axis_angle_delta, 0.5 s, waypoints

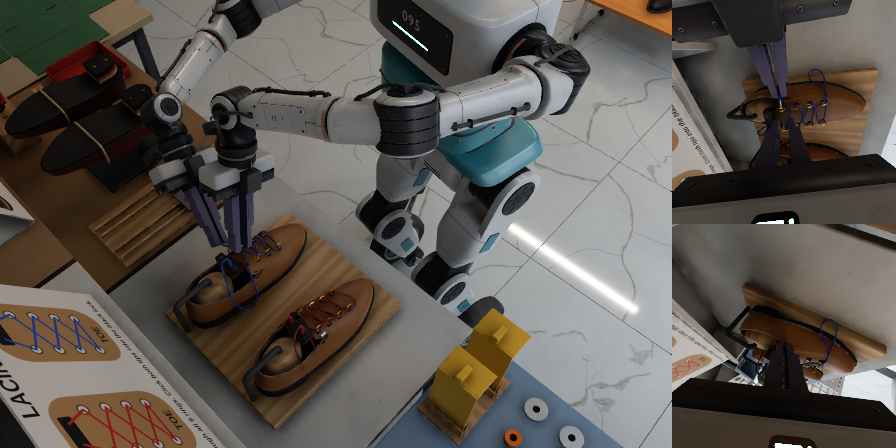R 598 1 109, 9 77 -63, -92 -18 -36, 4. L 573 55 145, 30 27 -91, -92 -18 -35, 15. Base. Camera 737 680 1071, -29 -49 -82, -82 56 -4

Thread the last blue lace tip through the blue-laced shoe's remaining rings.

right position: 0.3 0.3 -0.9; rotation: 0.67 -0.44 0.60 0.2; gripper: 0.0
left position: 0.3 -0.1 -0.5; rotation: 0.94 -0.29 0.18 0.7
base: 0.0 0.0 0.0
